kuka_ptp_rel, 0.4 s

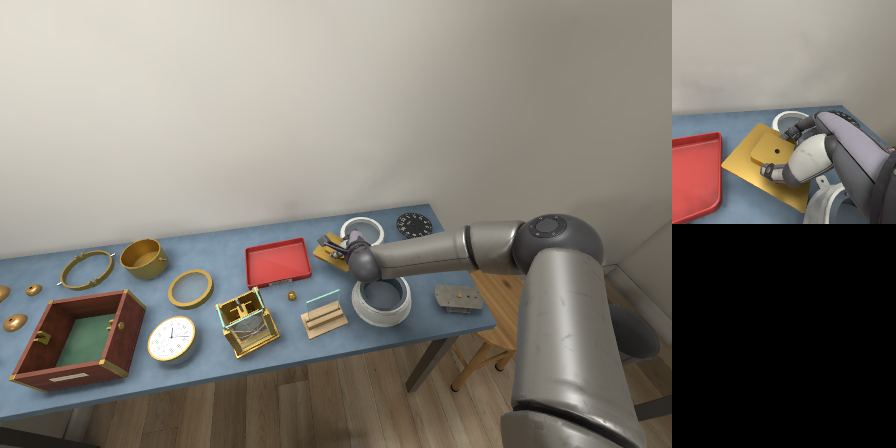R joints 97 40 49 102 21 49 -20, 586 -104 91, 40 46 -79, 76 -65 0, 25, tips 13 13 104, 12 64 105, 5 38 53, -8 36 47. Torso joints 819. Base. Camera 130 -16 691, 66 -12 -74, -18 -98 0

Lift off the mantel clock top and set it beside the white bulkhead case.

PTP_REL {A1 -7.44, A2 -2.35, A3 1.12, A4 -6.13, A5 -5.90, A6 -1.33, A7 3.71}
GRIP(10.2)
